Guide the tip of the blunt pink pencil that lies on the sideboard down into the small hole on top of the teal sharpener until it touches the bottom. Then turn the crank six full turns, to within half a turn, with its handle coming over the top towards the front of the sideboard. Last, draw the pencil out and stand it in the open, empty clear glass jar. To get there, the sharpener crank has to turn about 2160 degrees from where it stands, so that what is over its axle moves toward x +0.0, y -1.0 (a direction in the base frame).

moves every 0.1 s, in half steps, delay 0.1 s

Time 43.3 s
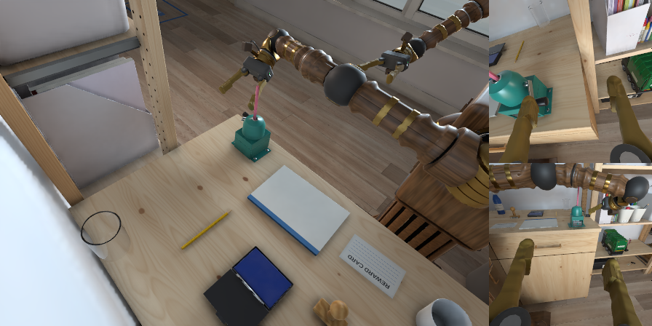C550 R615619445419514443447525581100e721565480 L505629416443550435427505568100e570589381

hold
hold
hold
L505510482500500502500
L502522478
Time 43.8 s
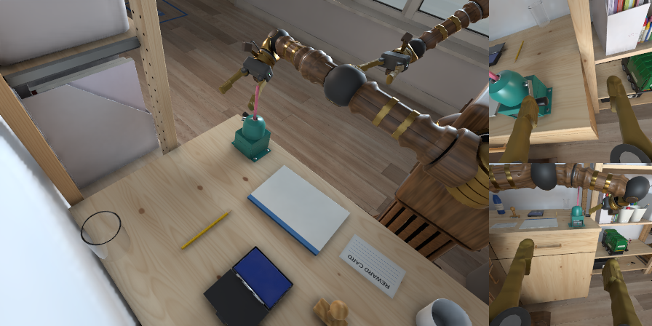C550 R615619445419514443447525581100e721565481 L505629416443550435426505568100e570589381

L498536476502500502500
L496542474
L490542471
L485538467
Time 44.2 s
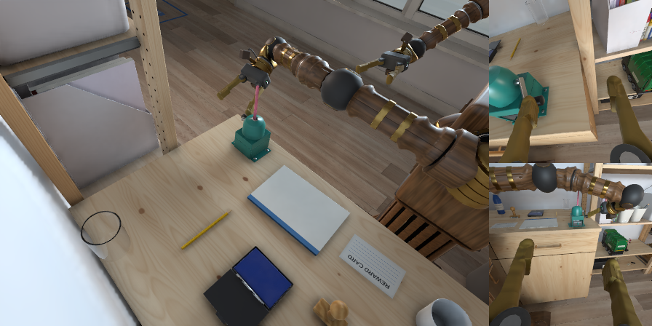C550 R615619445419514443447525581100e721566481 L503635413443550435426504568100e568592379

L477534460
L472530453
L464526447
L459522444500502500500
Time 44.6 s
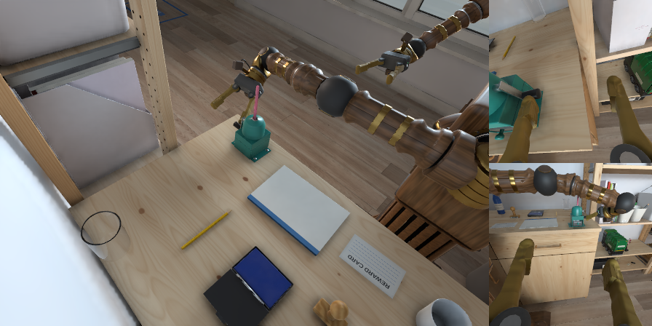C550 R615619445419514443447525581100e721566481 L498641408443550435426504567100e565594377

L451512438
L451498436
L453480438
L459466442
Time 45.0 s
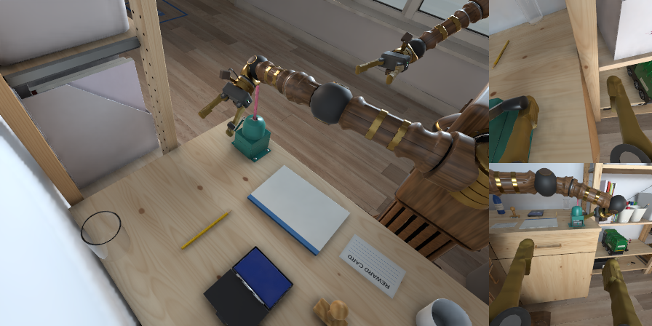C550 R615619445419514443447525581100e721566481 L488642400443550435427504568100e561595371

L472452455
L485444467
L502442482
L517446493
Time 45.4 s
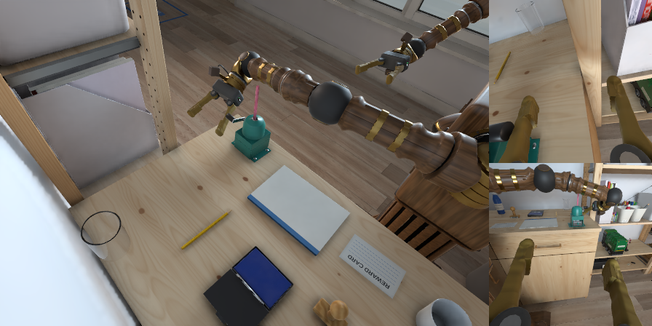C550 R614619445419514443447525581100e721566481 L483634395443550435427504568100e559590367

L530452506
L539458515
L543468518
L541476515
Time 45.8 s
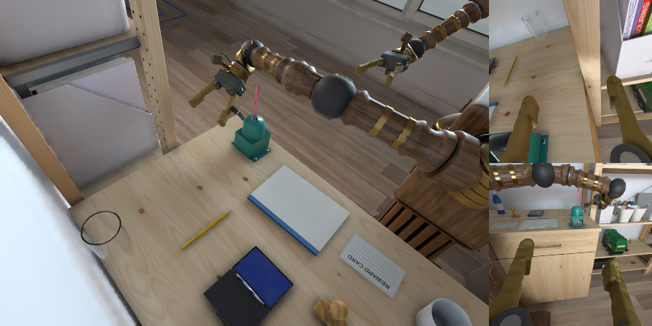C550 R614620445419514443447525581100e721566481 L487627399442550435427504568100e560586368

L532486507
hold
hold
L515496493
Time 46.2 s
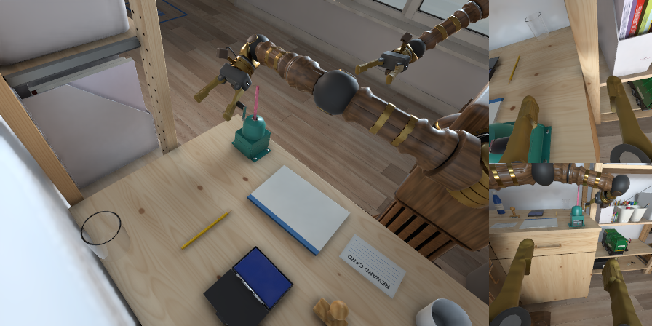C550 R614620445419514443447525581100e721566481 L488626400443549435427504568100e561585369

hold
hold
hold
hold
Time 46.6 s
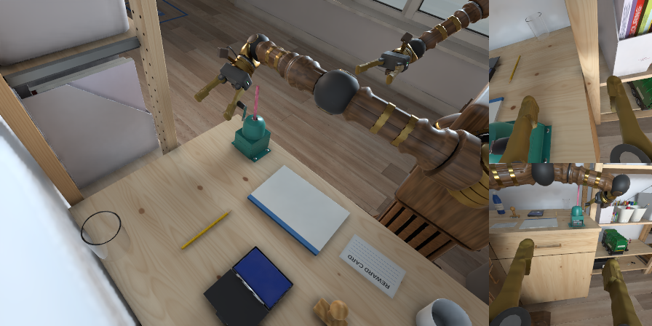C550 R614619445419514443447525581100e721566481 L489626400442549435427504568100e561585369

hold
L524490502
L537484513
L558480531
L571482542
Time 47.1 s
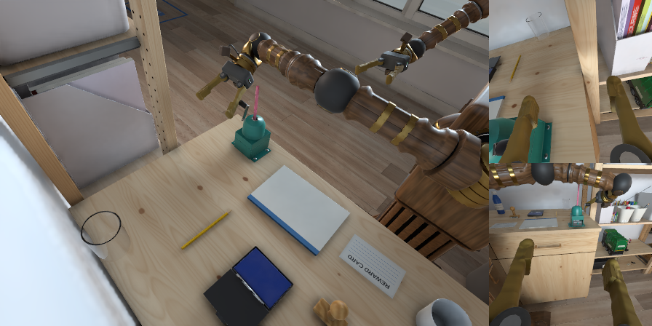C550 R614620445419514443447525581100e721566481 L492624403442549435427504568100e562584371

L578500549
L572520546500500498500
L561540537
L548552522
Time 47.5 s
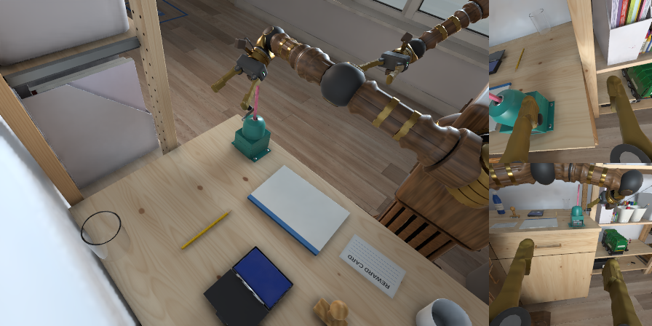C550 R614619445419514443447525581100e721566481 L501626411442550435427504568100e566586377

L535558513
L513560491
L489552469
L479546460
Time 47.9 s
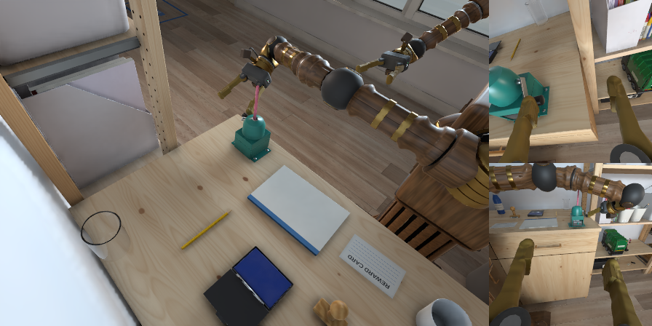C550 R615619445419514443447525581100e721566481 L504635414443550435427505568100e568591379

L468536453
L460532446
L453524438
L447516433
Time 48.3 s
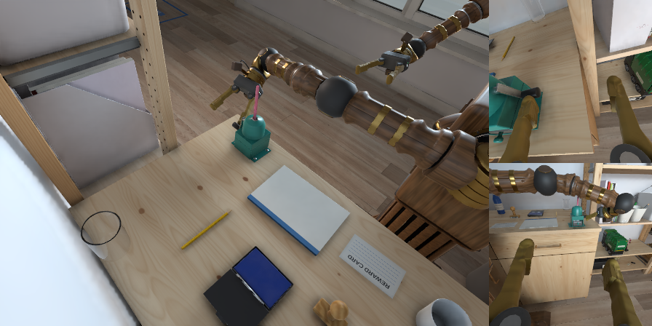C550 R615619445419514443447525581100e721566481 L497641407443550435427505568100e565594376

L442498429
L446478431
L457458442
L472444455
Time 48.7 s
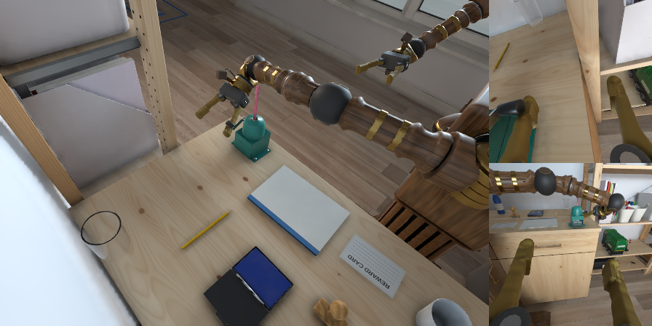C550 R615619445419514443447525581100e721566481 L486640398443550435427505568100e560593369

L490436473
L507436489
L526442502
L541450515
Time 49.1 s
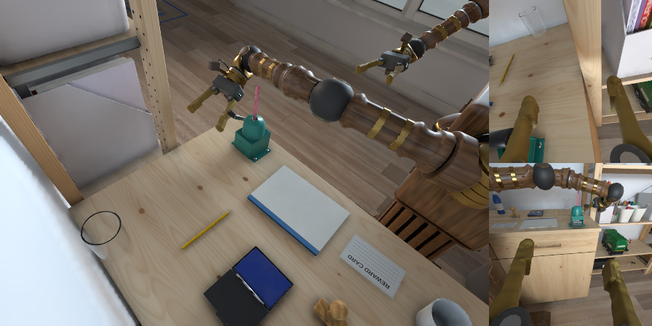C550 R614619445419514443447525581100e721566481 L484630396443550435427504568100e560588368

L550458526
L559464533
L569470540
L576478547
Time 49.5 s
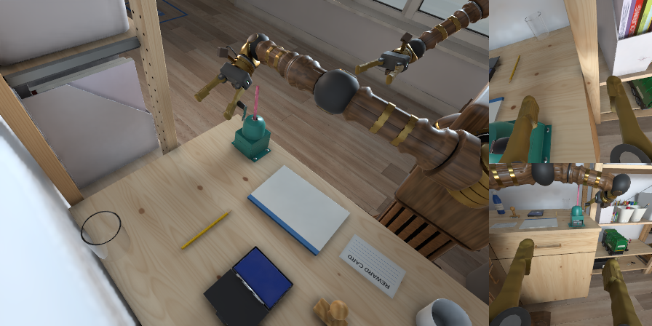C550 R614620445419514443447525581100e721566481 L491625403443550435427504568099e562585371

L582494549
L576516549
L563538539
L550552524
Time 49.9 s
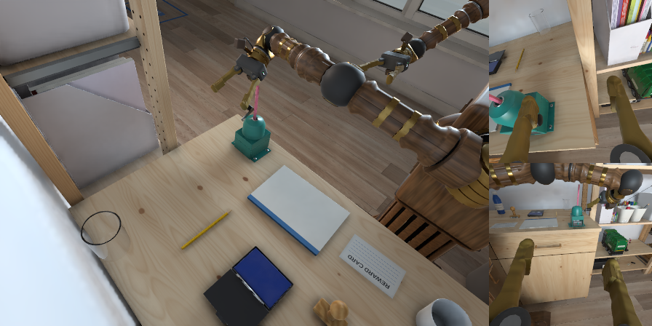C550 R614620445419514443447525581100e721566481 L501626411443550435427504568100e566585376

L537556515
L520562498
L492554473
L479546460
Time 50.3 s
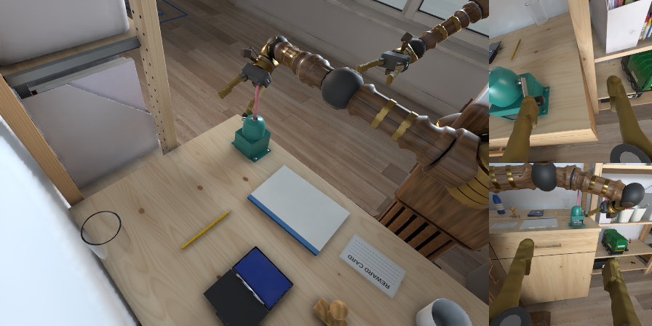C550 R615619445419514443447525581100e721566481 L504635414443550435427505568100e568591379

L470538455
L462532447
L455526440
L447516433
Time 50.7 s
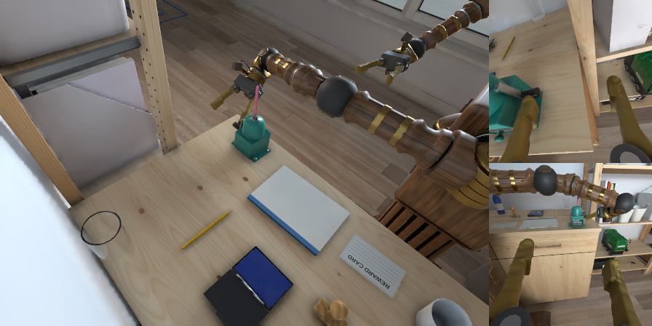C550 R615619445419514443447525581100e721566481 L497641407443550435427505568100e565594376

L444500431
L444482431
L455460440
L468446451
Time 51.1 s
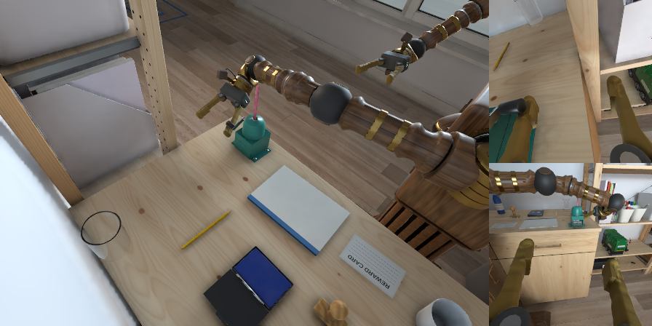C550 R615619445419514443447525581100e721566481 L486640398443550435427505568100e560594370

L488438471
L505436486
L524442502
L539448513
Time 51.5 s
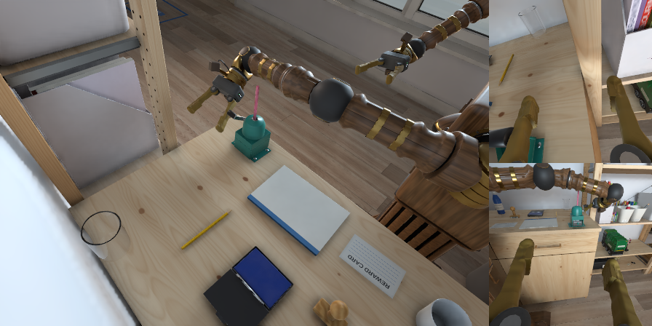C550 R614619445419514443447525581100e721566481 L484631396443550435427504568100e560588368

L550456524
L558462531
L567468538
L575476544
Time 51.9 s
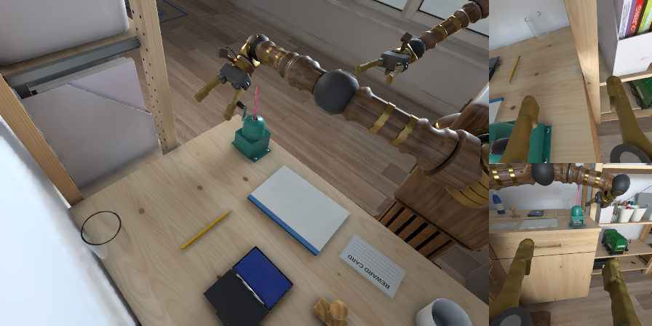C550 R614620445419514443447525581100e721566481 L490625402443550435427504568099e562585370

L580490549
L576512551
L565534542
L554550529
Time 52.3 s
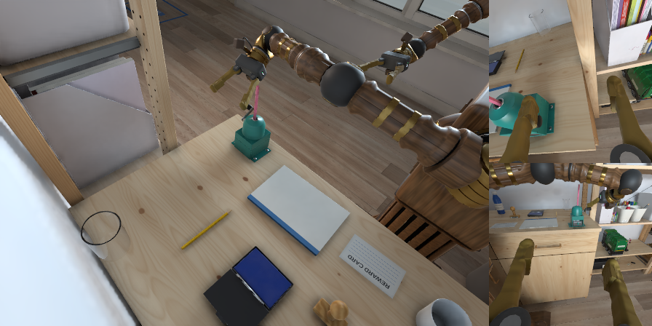C550 R614619445419514443447525581100e721566481 L501625411443550435427504568100e566585376

L539556515
L516560495
L494554473
L483546464
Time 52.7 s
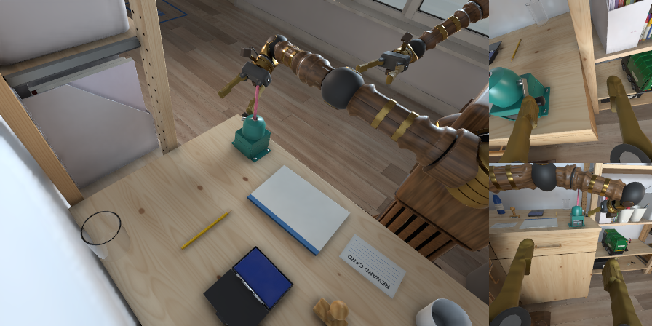C550 R615619445419514443447525581100e721566481 L504635414443550435427505568100e568591379

L477534462
L479526462
L488514471
L498504480
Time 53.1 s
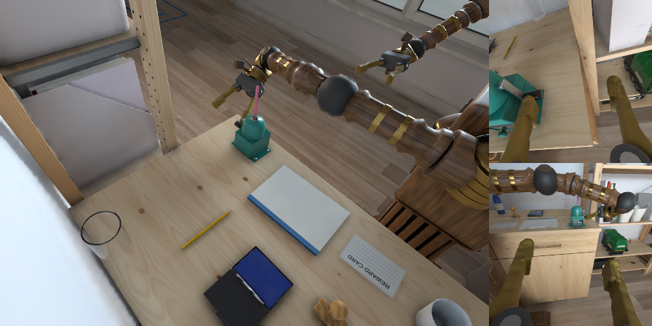C550 R615619445419514443447525581100e721566481 L499640410443550435427505568100e566594377

hold
hold
hold
hold
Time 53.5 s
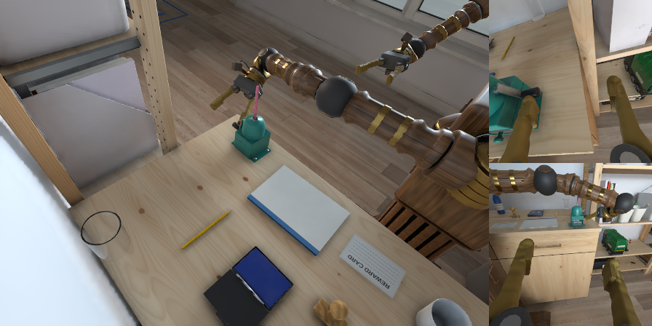C550 R615619445419514443447525581100e721566481 L499640409443550435427505568100e565594377

L496504478
L481512466
L464516449
L451512438
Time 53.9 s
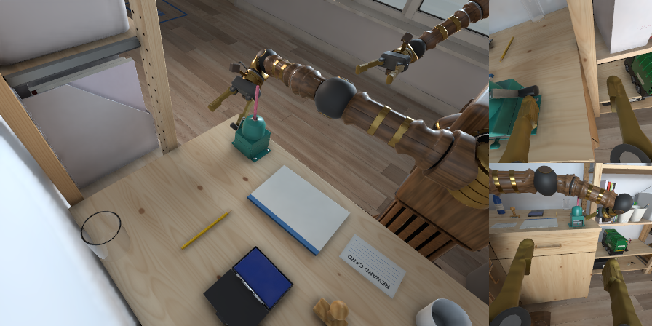C550 R615619445419514443447525581100e721566481 L495642406443550435427505568100e564595375

L446496431
L447476433
L459456442
L474442456
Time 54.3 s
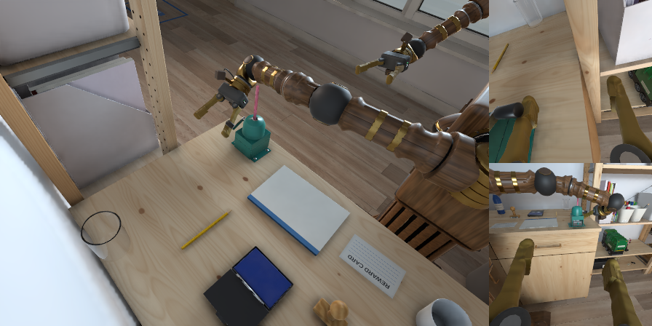C550 R615619445419514443447525581100e721566481 L485640397443550435427505568100e560594370

L494436473
L511438489
L528444504
L541452515
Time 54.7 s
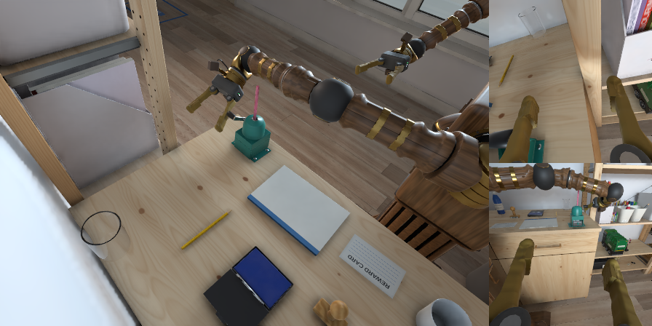C550 R614619445419514443447525581100e721566481 L484630396443550435427504568100e559588368

L552458526
L561466533
L571472542
L578480547
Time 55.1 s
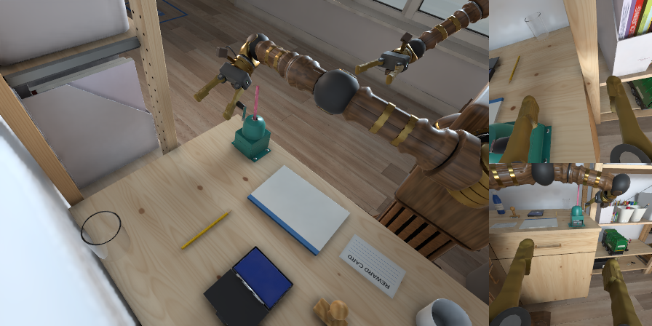C550 R614620445419514443447525581100e721566481 L490625402443550435427504568099e562585371

L582496551
L576518551
L561540539500500500500
L548554522
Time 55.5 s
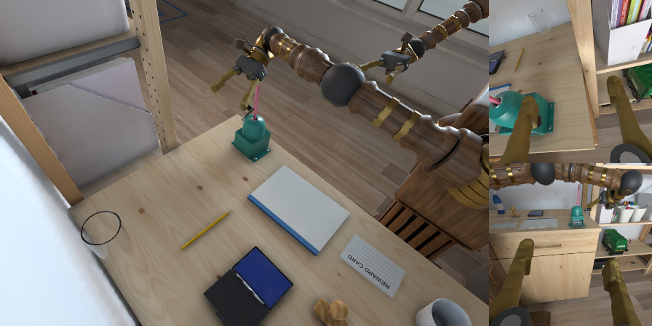C550 R614619445419514443447525581100e721566481 L501626411442550435427504568100e567586377

L533558509
L522562500
L494554475
L477544460
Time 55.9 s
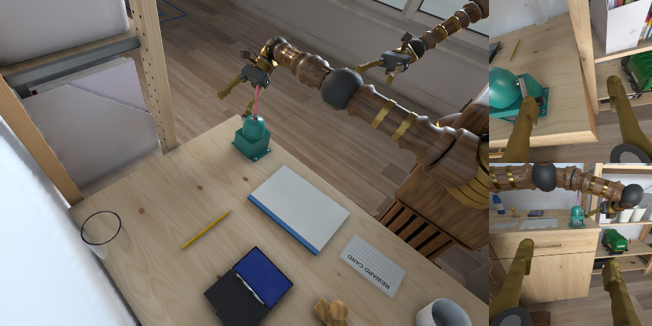C550 R615619445419514443447525581100e721566481 L503636413442550435427505568100e568592379

L470536451
L461532444
L453524438
L445516433
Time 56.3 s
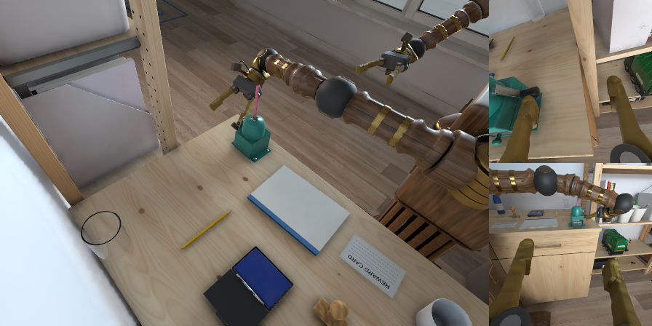C550 R615619445419514443447525581100e721566481 L496642407443550435427505568100e564595376

L444498431
L446480431
L457458440
L472444453
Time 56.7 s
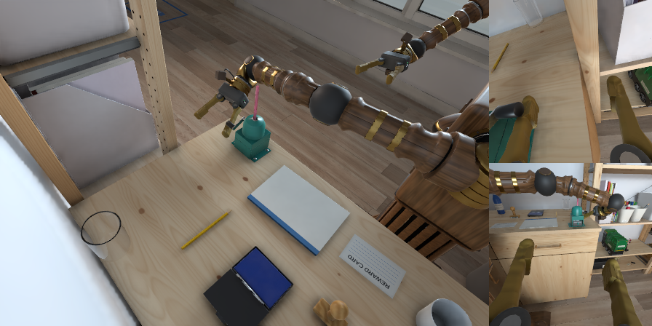C550 R614619445419514443447525581100e721566481 L485639397443550435427504568100e560594370

L492436473
L509436489
L528442504
L541450515
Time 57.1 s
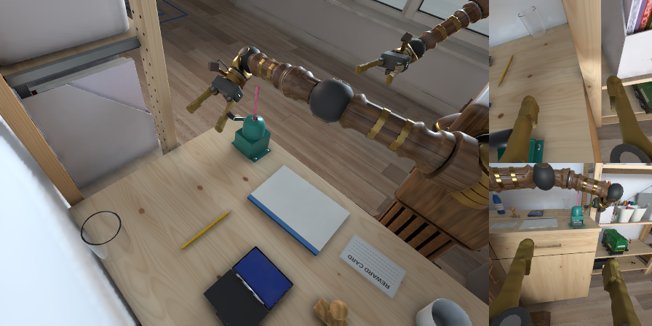C550 R614619445419514443447525581100e721566481 L484631396443550435427504568100e559588368

L552458526
L559464533
L569472540
L576480547
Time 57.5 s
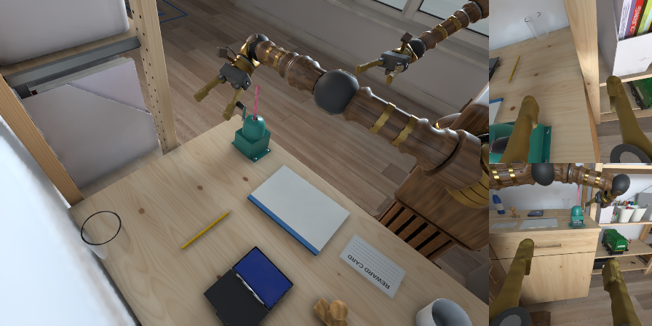C550 R614620445419514443447525581100e721566481 L490625402442550435427504568099e562585370

L580494549
L578514551
L563538539
L550554526
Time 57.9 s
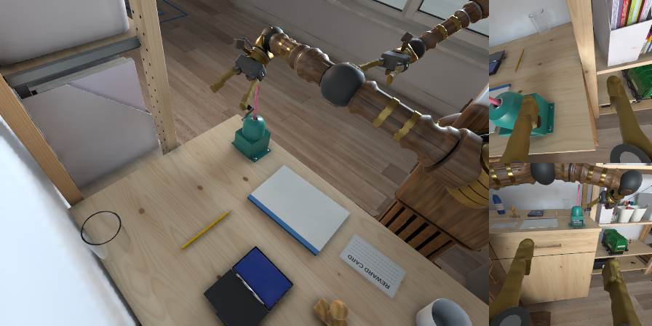C550 R614619445419514443447525581100e721566481 L501626411442550435427504568100e566586377

L533558511
L518560498
L492552471
L479546460
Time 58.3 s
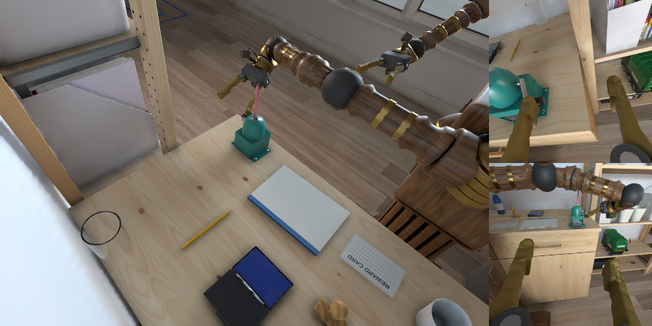C550 R614619445419514443447525581100e721566481 L503636413443550435427504568100e568592379

L470536453
L462534447
L453526440
L447516433
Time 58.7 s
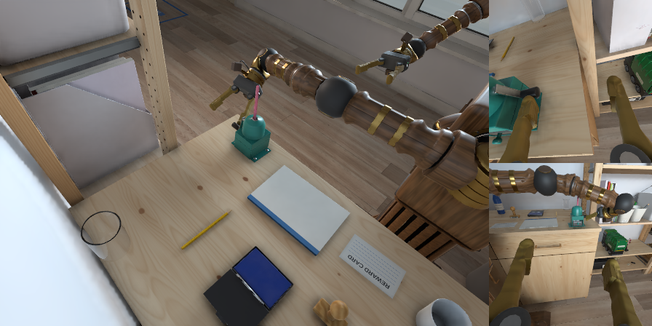C550 R615619445419514443447525581100e721566481 L496641407443550435427505568100e565595376

L444500431
L446480431
L457460440
L470444451
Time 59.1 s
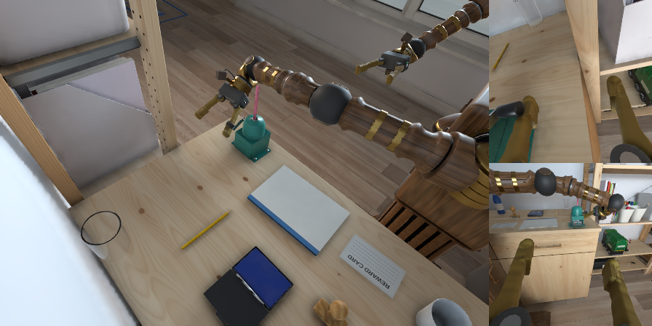C550 R615619445419514443447525581100e721566481 L486640398443550435427504568100e560594370

L488436471
L507436487
L526444504
L539452513
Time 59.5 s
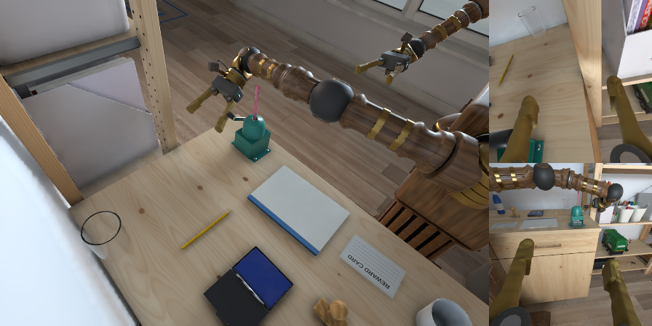C550 R614619445419514443447525581100e721566481 L484631396443550435427504568100e559588367

L543462520
L543472518
L535482511
hold
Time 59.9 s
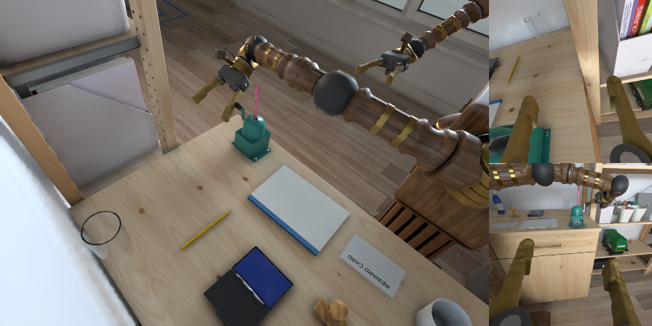C550 R614620445419514443447525581100e721566481 L488626400442550435427504568100e561585369

hold
hold
hold
hold
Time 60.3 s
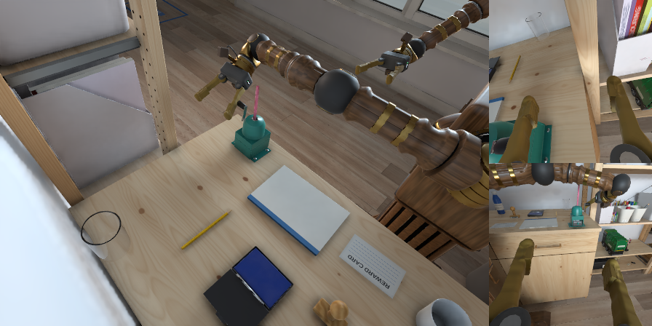C550 R614620445419514443447525581100e721566481 L489625401443550435427504568100e561585370

L509488491500502500493
L507478489500502500474
L507456491502506502500
L512442495502510502460
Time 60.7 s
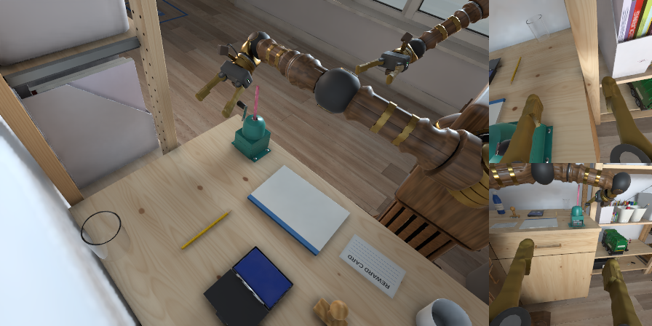C550 R615619445419514443447525581100e721566481 L489622400442549436427504569074e561583369

L530430507502518502500
L551428518500524502471
L576430530500532504500
L591436536499538506496e517436483
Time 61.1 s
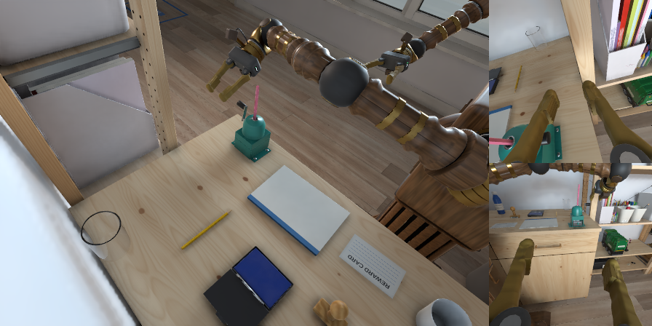C550 R615619445419514443447525581100e721566481 L495611404433549444437502577034e560573361

L596446526499542506500e524424478
L595456510499542506500e525426468
L589468489499544506500
L584476475499544506497
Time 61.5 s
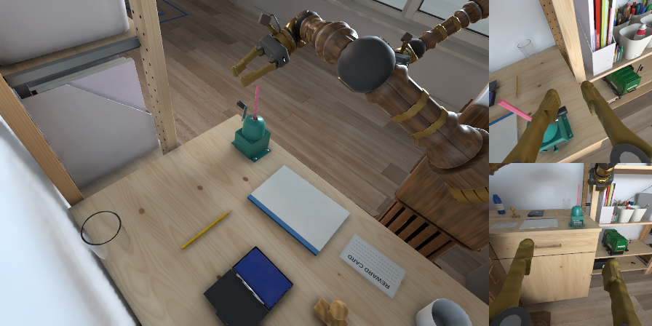C550 R615619445419514443447525581100e721566480 L510603407419545462458500591033e563558352

L579478467499544506500
L573480462500542504500
L560484453500538504500
L543488441500534504500
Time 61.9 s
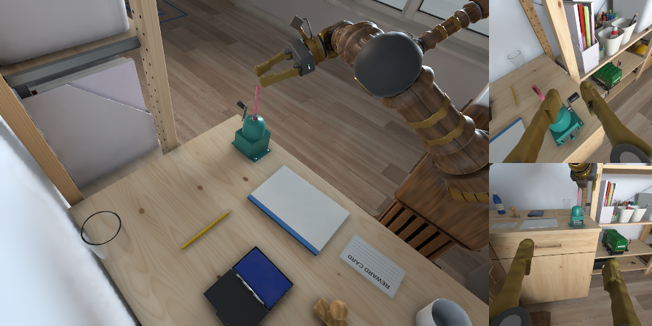C550 R615619445419514443447525581100e721566480 L522600401411542484482499598030e563552337

L526492432500528502500
L512494427498522502500
L505494438498516502500
L502496452498510502500
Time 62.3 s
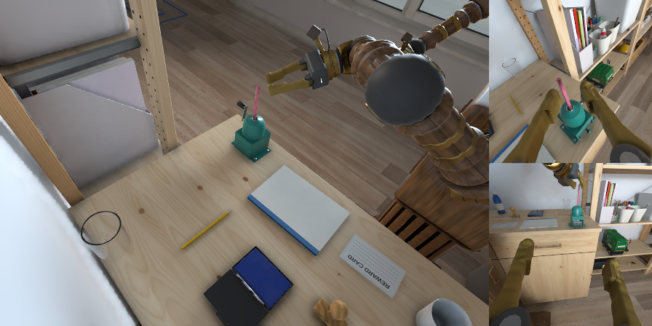C550 R615619445419514443447525581100e721566480 L525599391409540497497499600030e562552319

L502496472500506500500
hold
hold
hold
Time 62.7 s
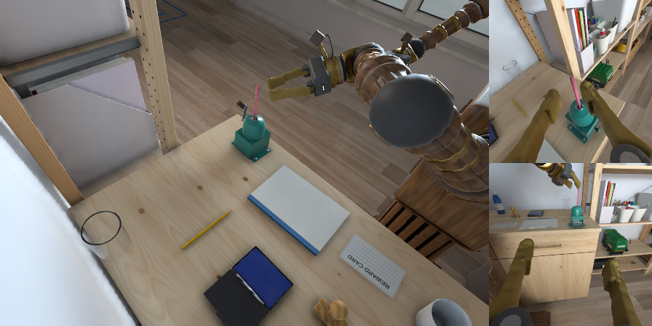C550 R615619445419514443447525581100e721566480 L525598387408540500500499600030e562554314

L494502499498500500497
L486504501498500500492
L474508504496502500500
L467512507494502501494
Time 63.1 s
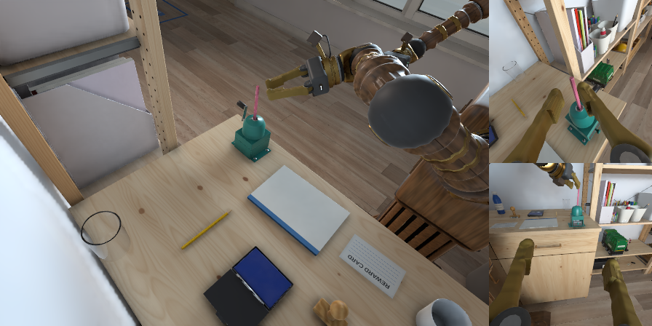C550 R615619445419514443447525581100e721566480 L523599388409540500500501600022e561554315

L465512505494502501500
L470512503
L476508500498502500500
L484506497
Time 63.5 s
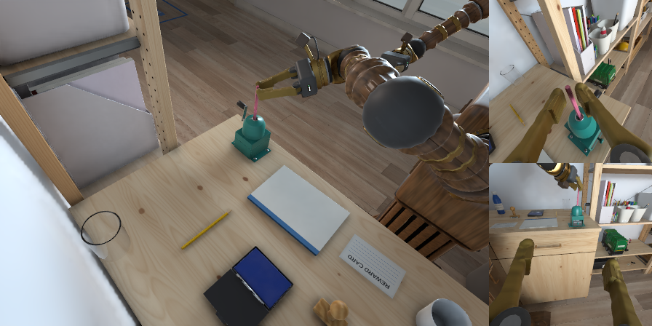C550 R615619445419514443447525581100e721566480 L517601389408540499501504600016e560556315

hold
hold
hold
L502498498500500500484
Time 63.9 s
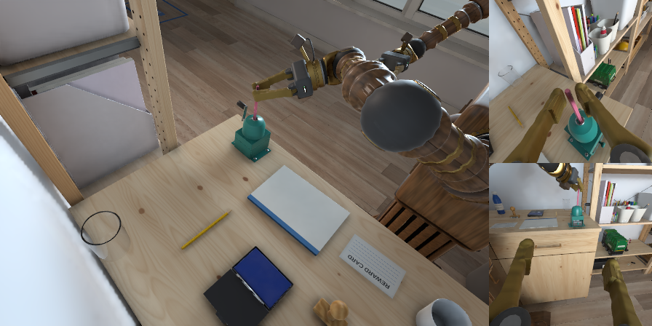C550 R615619445419514443447525581100e721566480 L516602389408540500501504600016e560556315

hold
hold
hold
hold
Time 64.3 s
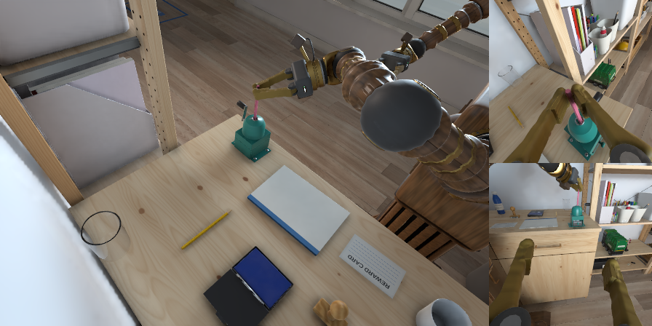C550 R615619445419514443447525581100e721566480 L516602389408540500501504600005e560556315

hold
L502492494502500502500
L505484492504500502500
L507468491506500504500
L507452491506500504500
